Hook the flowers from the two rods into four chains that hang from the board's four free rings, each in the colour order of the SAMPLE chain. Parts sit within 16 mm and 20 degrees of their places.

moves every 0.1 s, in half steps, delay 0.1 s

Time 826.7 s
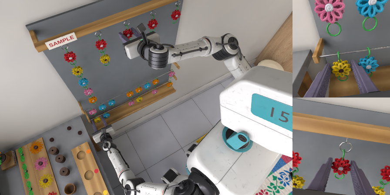C562 R479647406455537581587500549045e575642380 L417800371455537581587500549052e488741262

hold
R500502500500500500507 L501500501500500500491
hold
hold
hold
hold
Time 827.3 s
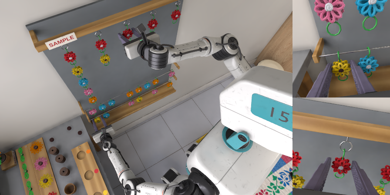C562 R479647406455537581587499549052e575642380 L417800371455537581587500549045e488742262

hold
R503498497 L500496500
R504498493 L500490500
R509500484 L500486497
R513500477 L502486491
R520508469 L508488485
R522522461 L513492480
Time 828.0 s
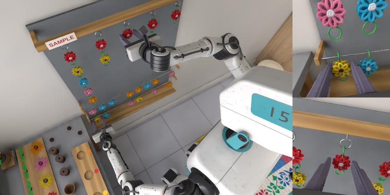C562 R481647402455537581587500549052e576641381 L418797370455537581587500549045e485740257

R522548463e505504510 L517488469
R521576473 L522478461
R521592486 L525458461
R521596498 L524432473
R520596505 L526414489e459448450
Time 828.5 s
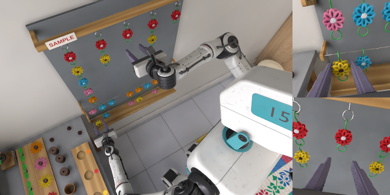C562 R487665394454537581587500549052e577647386 L423790361455538581587500549045e481735241

R519596509 L530410503e463450466
R518596510 L535414512e466452480
R516596509 L532412518e470454492
R515596508 L531412520e474460498
R515596508 L531412520
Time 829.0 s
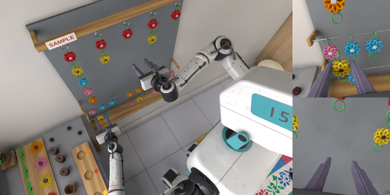C562 R492691397455537581587500549052e578659393 L432765363455538581587500549045e472722236

R513596509 L534412520
R512596508 L535410521
R509596505 L537412522
R509596502 L538412524
R507596504 L539412525
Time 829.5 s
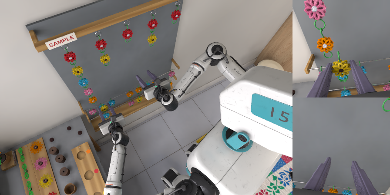C562 R495718399455537581587500549052e576673395 L442741368455538581587500549045e467713239

R506596503e490546496 L542412525
R504596501 L544412526
R503594503 L545412527
R501594501 L547412529
R500596500 L550412529
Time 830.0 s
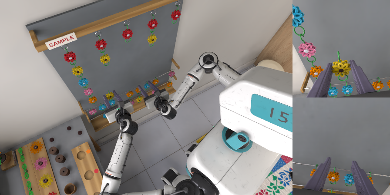C562 R496744399455537581587499549052e573688393 L453717375455538581587500549045e463707252

R497596497 L551412530
R497596497 L553412531
R497594497 L554412533
R496596496e488554468 L554412533
R493596496 L556412534
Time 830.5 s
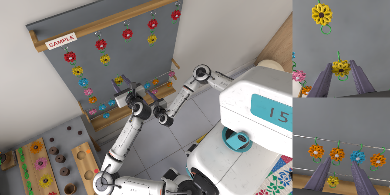C562 R496770399455537581587499548052e570704386 L468693384455538581587500549045e463697272

R489594501 L554412538
R486592504e511576461 L552416541
R486588506e515574460 L547420543
R489572506e515562462 L539434538
R490548505499498501500e513542474 L525454526
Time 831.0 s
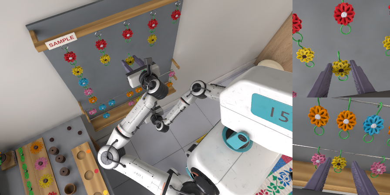C562 R492795400455537581587499548052e571723374 L482670394455538581587500549045e470682292

R494526503 L512474514
R496508502
hold
hold
R501500501
